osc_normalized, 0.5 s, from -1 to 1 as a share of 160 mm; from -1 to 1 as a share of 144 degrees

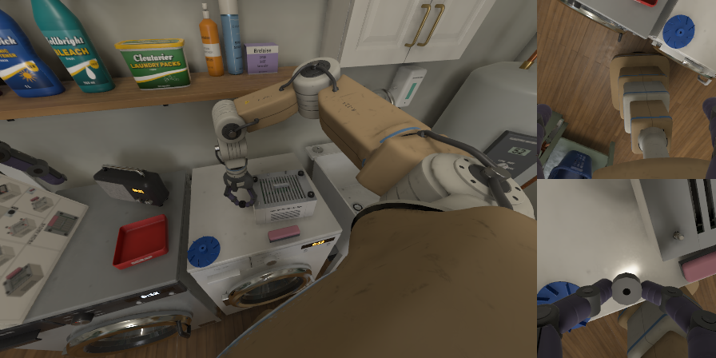R 413 -270 153, 0 0 -100, -83 -55 0, 19, tips 0 -18 145, 0 18 146. L 398 95 486, 0 0 -100, 0 -100 0, 126, tips 0 75 146, 0 -74 147. Base. Head -45 44. Camera 75 -60 647, 51 -51 -70, -71 -71 0

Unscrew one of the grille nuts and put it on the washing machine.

[0.070, 0.251, -0.282, -0.001, 0.000, -0.386, 0.92, 0.000, 0.000, 0.000, 0.000, 0.000, 0.000, 0.000, 0.000, 0.000, 0.000, 0.000, 0.000, -1.00, 0.000, 0.000, 0.000, 0.000, 0.000, 0.000, 0.000, 0.000, 0.000, 0.000, 0.000]
